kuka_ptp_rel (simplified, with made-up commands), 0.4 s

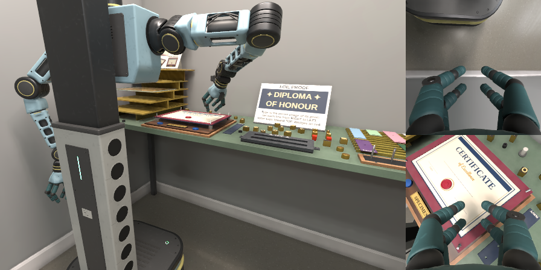R joints 35 96 -59 134 -95 35 -101, 391 -242 910, 37 45 -81, 75 -66 -3, 27, tips 18 -22 131, 19 21 131, -19 22 131, -19 -22 131. L joints -33 44 -47 69 24 -24 38, -40 359 484, -19 0 -98, -98 0 19, 25, tips 18 21 131, 19 -21 131, -19 -21 131, -19 21 131. Torso joints 699. Base. Camera -582 -608 1074, 88 37 -29, 39 -92 2

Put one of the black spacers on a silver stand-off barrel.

R: PTP_REL {A1 -2.52, A2 4.47, A3 -4.37, A4 -9.94, A5 9.89, A6 -3.75, A7 -13.53}
R: GRIP(27.5)
L: GRIP(25.5)
